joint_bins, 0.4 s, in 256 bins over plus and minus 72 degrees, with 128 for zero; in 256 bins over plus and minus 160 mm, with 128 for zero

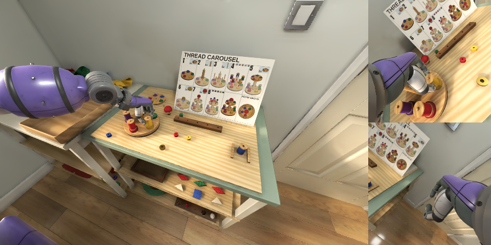R joints 101 71 -42 105 -102 83 -161, 534 -345 231, 0 0 -100, 99 17 0, 12, tips 17 28 106, 18 66 108, 6 43 74, -10 40 66. L joints 138 79 -116 115 71 -44 29, 516 312 77, 2 -2 -100, -97 25 -2, 14, tips 15 -27 124, 15 -66 125, 7 -44 63, -10 -42 56. Torso joints 331. Base. Head 20 43. Camera 190 28 436, 69 24 -68, 33 -94 0

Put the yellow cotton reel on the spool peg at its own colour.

128 128 128 128 128 128 128 33 128 128 128 128 128 128 128 128 128 128 128 128 128 128 128 128 128 128 128 53 128 135 129 127 121 129 128 128 128 128 128 128 128 128 128 128 128 128
